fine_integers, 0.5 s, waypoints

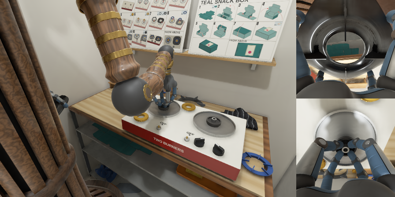R 383 -468 932, 0 0 -100, 95 31 0, 25, tips 0 -22 177, 23 -1 178, 0 22 178, -22 0 177. L 219 165 945, 14 -10 -98, -17 98 -12, 195, tips 0 126 167, 127 0 167, 0 -127 167, -127 0 167. Base. Camera -374 -473 1362, 88 11 -47, 12 -99 -1
38290,-46808,93156,18431,25435,33,2484,0,-2235,17732,2254,-59,17781,-15,2209,17753,-2181,-33,17708,21900,16516,94459,-2692,29918,-1707,19540,0,12637,16720,12656,22,16742,2,-12688,16748,-12681,20,16744,0,0,0

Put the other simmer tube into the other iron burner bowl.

38247,-46848,94569,18430,25436,44,3785,0,-2656,17897,2719,31,17802,-15,2851,17842,-2802,-32,17813,21894,16506,94553,-2693,29922,-1708,19540,-600,8535,17821,6009,-60,18040,16,-6234,18051,-6384,-64,17942,-13,-13,0
